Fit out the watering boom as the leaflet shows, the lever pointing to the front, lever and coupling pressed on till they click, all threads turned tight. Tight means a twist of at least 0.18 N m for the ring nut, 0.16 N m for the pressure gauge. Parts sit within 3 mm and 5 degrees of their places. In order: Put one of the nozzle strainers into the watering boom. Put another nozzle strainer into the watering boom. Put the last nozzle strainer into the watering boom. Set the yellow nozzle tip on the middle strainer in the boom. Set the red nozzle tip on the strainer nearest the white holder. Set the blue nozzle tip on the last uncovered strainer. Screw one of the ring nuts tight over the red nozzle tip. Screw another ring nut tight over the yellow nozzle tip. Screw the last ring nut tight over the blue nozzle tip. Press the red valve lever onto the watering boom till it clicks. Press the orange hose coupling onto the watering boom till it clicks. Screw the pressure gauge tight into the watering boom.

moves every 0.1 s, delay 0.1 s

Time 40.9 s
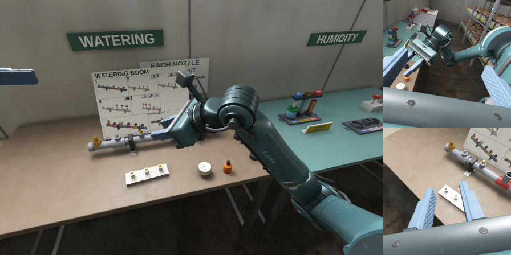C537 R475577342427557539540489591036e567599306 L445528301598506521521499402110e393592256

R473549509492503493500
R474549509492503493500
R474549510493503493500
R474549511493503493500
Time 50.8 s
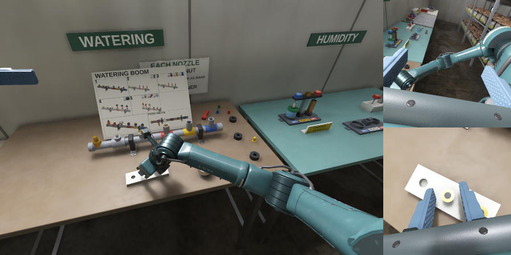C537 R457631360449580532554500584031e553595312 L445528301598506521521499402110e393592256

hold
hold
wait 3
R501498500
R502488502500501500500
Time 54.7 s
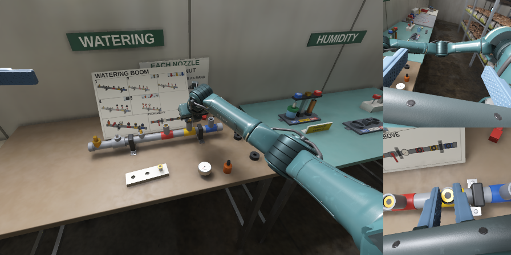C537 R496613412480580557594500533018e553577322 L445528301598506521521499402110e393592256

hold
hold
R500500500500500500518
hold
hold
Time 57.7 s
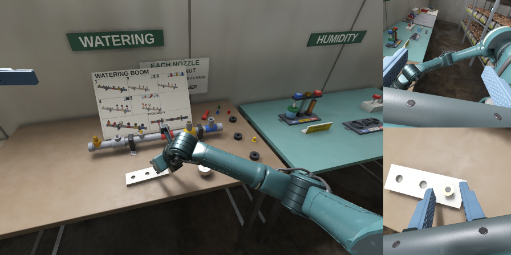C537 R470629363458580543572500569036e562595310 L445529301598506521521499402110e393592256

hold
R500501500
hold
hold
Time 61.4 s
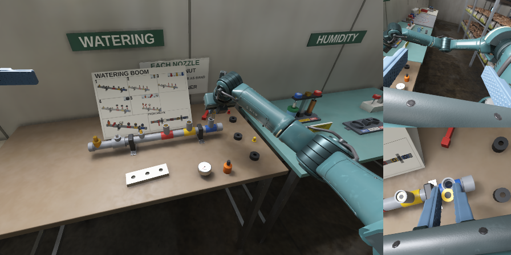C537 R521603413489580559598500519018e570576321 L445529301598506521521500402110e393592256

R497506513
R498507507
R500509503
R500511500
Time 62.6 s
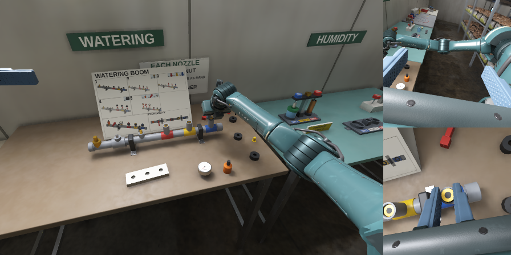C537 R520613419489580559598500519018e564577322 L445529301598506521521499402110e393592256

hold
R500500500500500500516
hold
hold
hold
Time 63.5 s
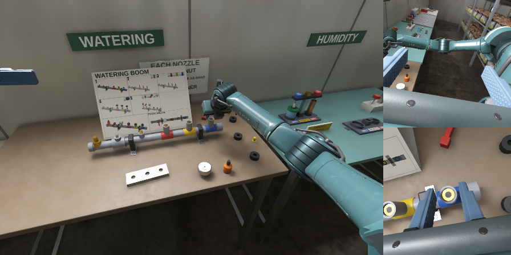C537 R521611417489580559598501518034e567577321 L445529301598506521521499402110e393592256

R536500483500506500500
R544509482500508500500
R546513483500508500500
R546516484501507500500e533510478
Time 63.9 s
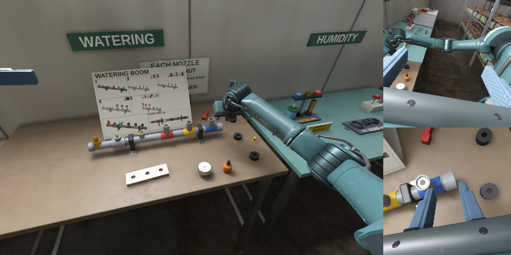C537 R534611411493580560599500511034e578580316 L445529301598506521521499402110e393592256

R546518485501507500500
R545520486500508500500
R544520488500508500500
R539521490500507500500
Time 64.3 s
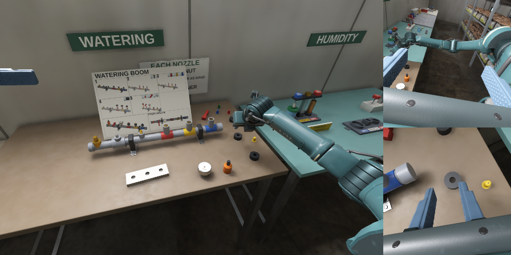C537 R553618405500579561600500499034e592583307 L445529301598506521521499402110e393592256

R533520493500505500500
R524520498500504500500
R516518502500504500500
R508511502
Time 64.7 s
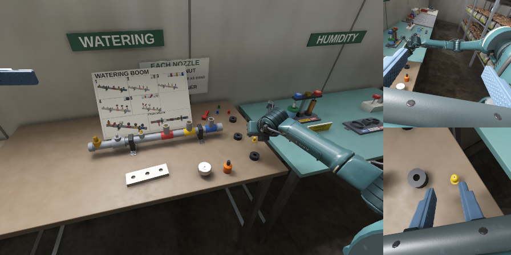C537 R568627402505579561600501490034e598584301 L445529301598506521521499402110e393592256

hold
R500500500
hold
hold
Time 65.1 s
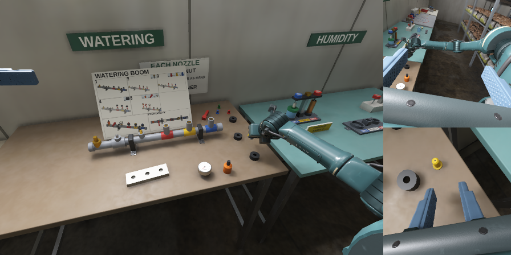C537 R570629402506579561599500489034e598584301 L445529301598506521521499402110e393592256

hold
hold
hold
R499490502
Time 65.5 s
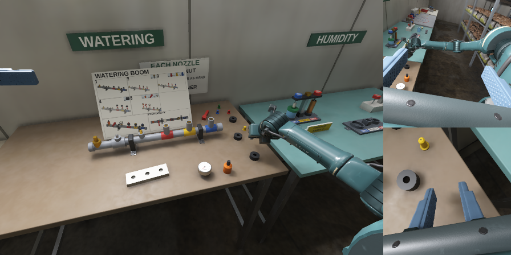C537 R570629402506579561599500489034e598584301 L445529301598506521521499402110e393592256

R498482505
R495481516
R492489526
R490500531
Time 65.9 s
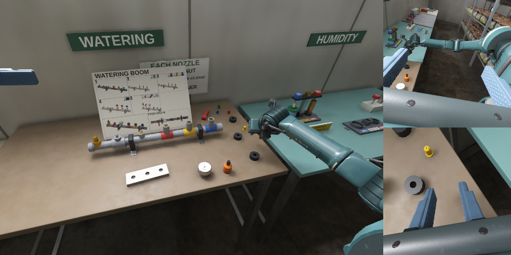C537 R568623407506579561599501489034e594582306 L445529301598506521521500402110e393592256

R492509529
R496514523
R499514516501500499500
R500509508
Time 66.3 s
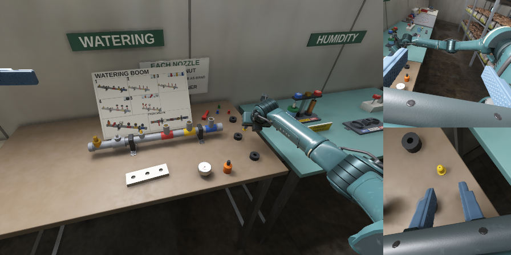C537 R565626417506579561599501489034e585582312 L445529301598506521521499402110e393592256

R500503503
hold
hold
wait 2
R501500498 B502500500
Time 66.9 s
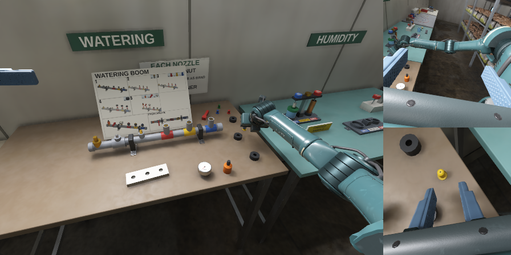C537 R565629419507579561599500489034e582582313 L445529301598506521521499402110e393592256

R501500497 B503500500
R501501497 B504500499
R501501496 B505500499
R501500494 B506500499
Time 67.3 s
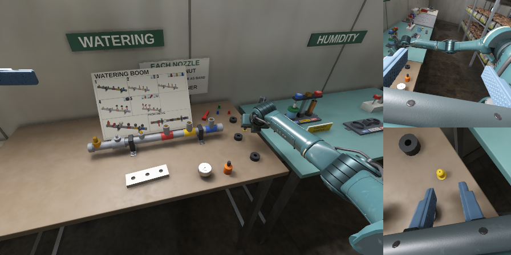C537 R566629418507579561599500489034e584583312 L445529301598506521521500402110e393592256

R501500493 B507500500
R501500492 B509501499
R502500492 B510501499
R502501491 B511500499
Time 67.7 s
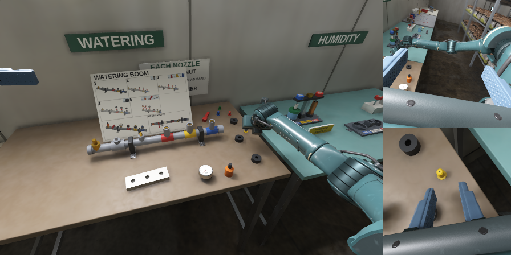C537 R566628415507579562599500489034e587584310 L445529301598506521521500402110e393592256

R502501490499499500500 B511500499
R503500489 B512500499
R502500488 B513501499
R502499488 B514501499
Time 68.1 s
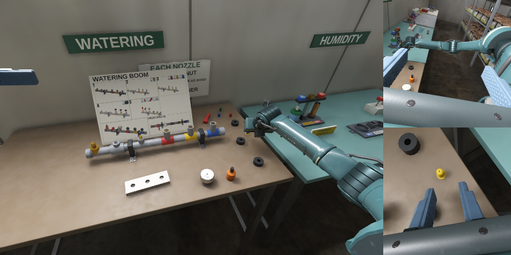C537 R567629410506579561599500490034e591584307 L445529301598506521521500402110e393592256

R502500487 B514501498
R503500486 B515500498
R503501485 B516500498
R503501486500499501500 B516500498
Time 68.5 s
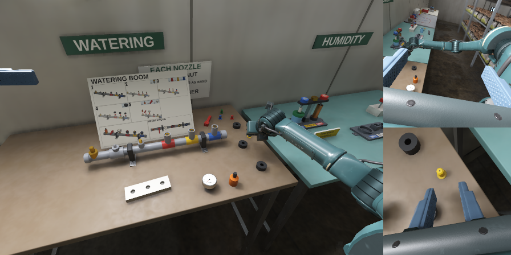C537 R568628404506579561599500490034e596584303 L445529301598506521521500402110e393592256

R503501485 B517501498
R504500485 B517501499
R503500485 B518501499
R503500485 B517500498
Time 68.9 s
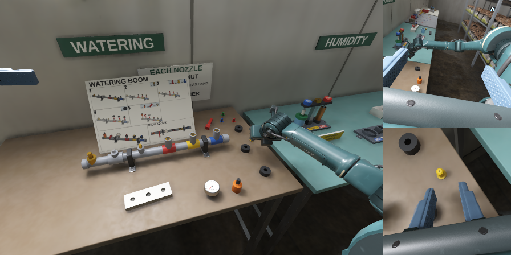C537 R570629399505579561600500491034e601583298 L445529301598506521521499402110e393592255

R504500484 B518500498
R504500484500499500500 B518500498
R503500484 B518501498
R503500484 B517501498
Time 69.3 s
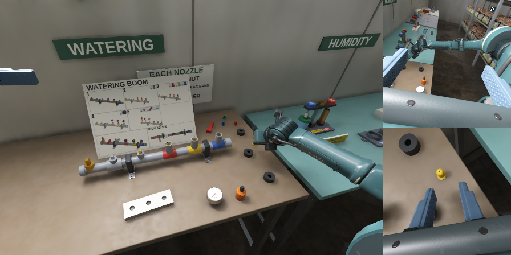C537 R571629391505579561600500492034e607581293 L445529301598506521521499402110e393592256

R503500484 B517501498
R503500485 B517500498
R503501485 B517500499
R503501485 B516500499
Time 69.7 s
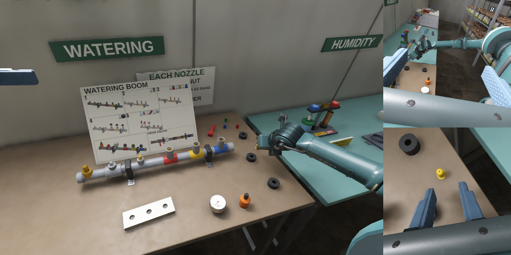C537 R572629386505579562600500492034e611579289 L445529301598506521521499402110e393592255

R504500486 B516501498
R504499487500499500500 B515501498
R503500487 B515501499
R503500488 B514500499
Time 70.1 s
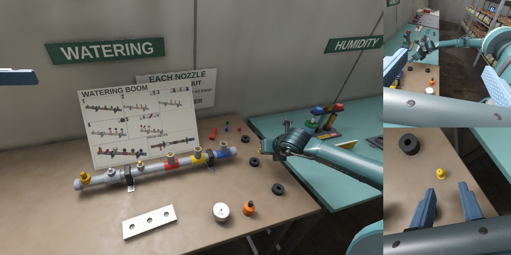C537 R574628380505579562600500493034e615576286 L445529301598506521521499402110e393592255

R503500488 B513500498
R503500489 B512500498
R502500489 B511500499
R502500491 B511500499
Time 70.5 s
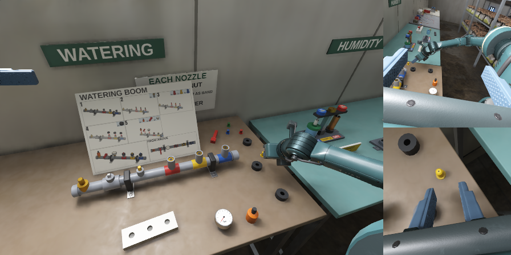C537 R575628375505579562600500493034e618572283 L445529301598506521521499402110e393592255

R502501492 B510501499
R502500493 B509501499
R501500493 B507500500
R501499494 B506500500
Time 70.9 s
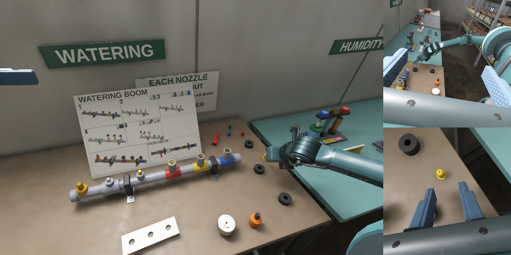C537 R576629371505579562600500493034e620569281 L445529301598506521521499402110e393592255

R502500495 B505500499
B504500499
R500500498 B503500500
R500500498
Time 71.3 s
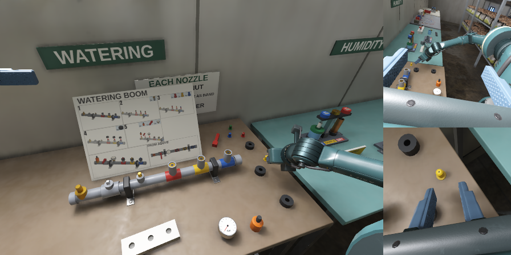C537 R576629370505579562600500493034e621567280 L445529301598506521521499402110e393592256

R500500499500499500500
hold
hold
hold
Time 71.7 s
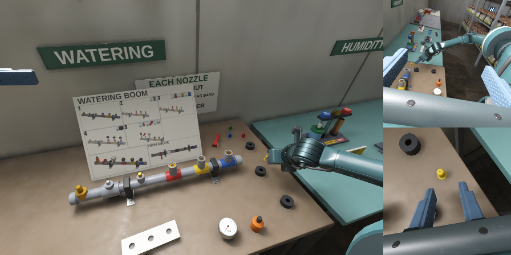C537 R576629369504579562600500494034e621567281 L445529301598506521521500402110e393592256

R498502507498500500500
R497503514497500500500
R496506518496500500500
R497508517496500500500
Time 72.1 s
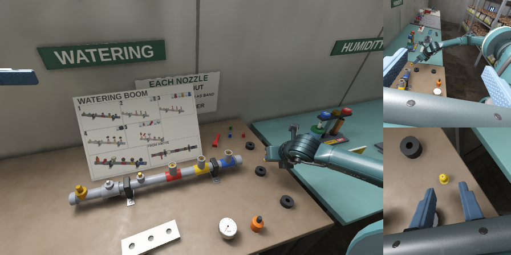C537 R575629373504580559600500494034e620570282 L445529301598506521521499402110e393592256

R498511514496500500500
R499513512
R500514510
R500512509
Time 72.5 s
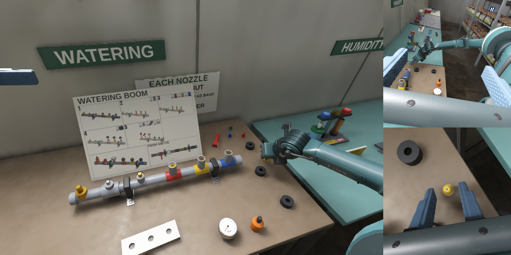C537 R575634379504583556600500494034e614577287 L445529301598506521521499402110e393592256

R500507505
hold
hold
R501500500500500500476
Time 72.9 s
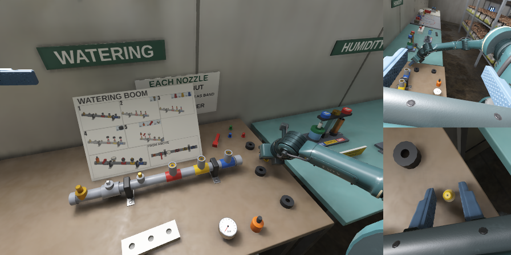C537 R575637381504583556600500494034e612580288 L445529301598506521521499402110e393592256

hold
hold
hold
hold
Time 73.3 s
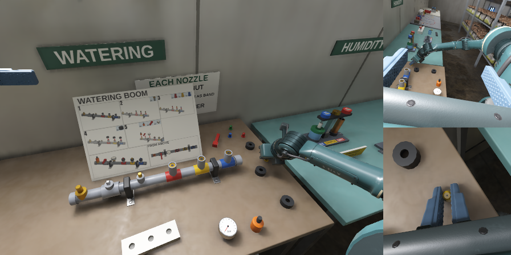C537 R575637381504583556600500494012e612580288 L445529301598506521521499402110e393592256

R500500500500500500497
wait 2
R499498500
R498489498500499500500
R495478495500498500500
R486471487500495500500
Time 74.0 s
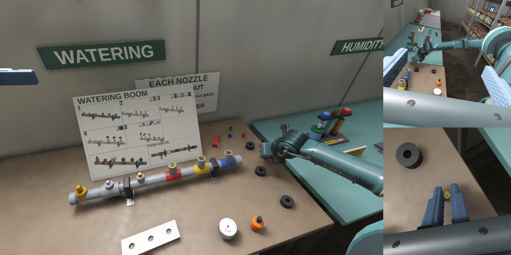C537 R574632380503583556600500495011e614577287 L445529301598506521521499402110e393592256

R477469478500493501500
R471470471500492501500
R467472468500492500500
R465474467499492500500
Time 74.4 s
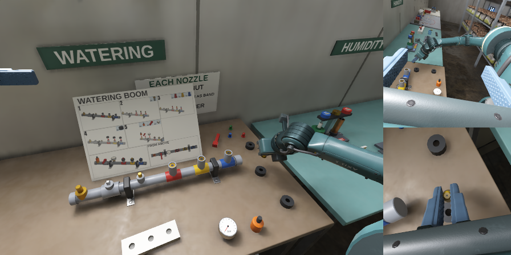C537 R562620369497583556600500506011e618571285 L445529301598506521521500402110e393592256

R464475468499492500500
R461477470500491500500
R457479472500491501500
R453481477500491501500
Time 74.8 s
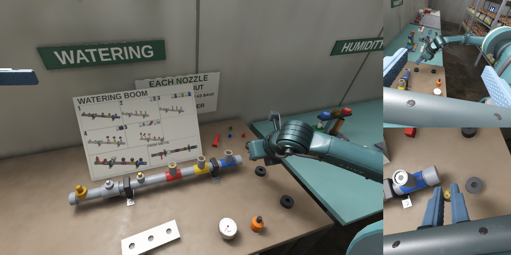C537 R546610356490583555598500518011e616572287 L445529301598506521521499402110e393592256

R451483482500492500500
R449488489500492500500
R448492495500492500500
R451497499500492500500
